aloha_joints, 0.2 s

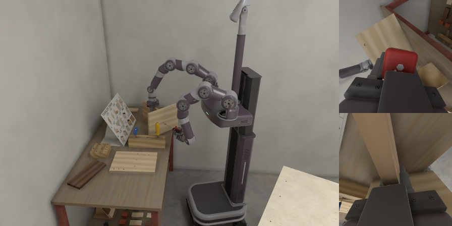R joints 26 58 16 76 4 33 30, 472 -382 885, -3 6 -100, -86 -50 0, 22. L joints -21 71 44 83 -55 -85 -142, 321 -106 860, 20 -95 -25, 55 32 -77, 46. Torso joints 809. Base. Camera 681 1608 1908, -15 -88 -45, -99 17 0
[-0.366, 1.232, 0.776, 1.440, -0.956, -1.490, -2.480, 0.49, 0.456, 1.015, 0.274, 1.323, 0.065, 0.582, 0.532, 0.24, 0.809, 0.000, 0.000, 0.000]

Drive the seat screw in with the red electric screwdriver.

[-0.376, 1.235, 0.773, 1.435, -0.948, -1.491, -2.474, 0.38, 0.457, 1.011, 0.271, 1.324, 0.068, 0.593, 0.529, 0.00, 0.809, 0.000, 0.000, 0.000]
